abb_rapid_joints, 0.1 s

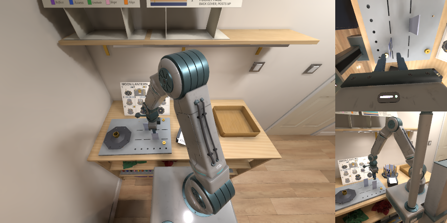R joints -31 28 3 121 -4 31 -54, 411 234 163, 0 -1 -100, 100 1 0, 30. Torso joints 603. Base. Head -1 49. Camera 2 150 812, 66 -1 -75, -1 -100 0
MoveAbsJ [-30.9,28.4,3.5,121.3,-3.8,30.9,-53.5], vmax, fine, tool0;
g_MoveTo 29.7;
Set_torso [602.9];
Set_base [0.0,0.0,0.0];
Set_head [-0.6,48.7];

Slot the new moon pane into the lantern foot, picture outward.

MoveAbsJ [-31.0,30.0,3.5,121.5,-4.0,28.8,-53.4], vmax, fine, tool0;
Set_base [0.0,0.1,0.0];
Set_head [-0.6,48.6];
